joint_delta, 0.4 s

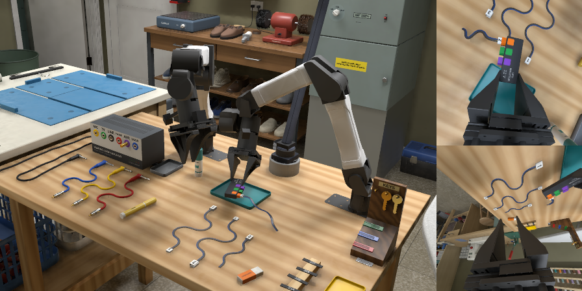R joints 35 34 47 78 76 -43, 431 -30 184, 16 40 -90, -98 18 -9, 28. L joints 75 22 100 64 124 -79, 271 14 80, 52 23 -82, 40 -92 0, 33. Camera 1264 759 727, -71 -58 -40, -64 76 2

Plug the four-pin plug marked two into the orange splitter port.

R439443573489534588500 L492543390564425600495
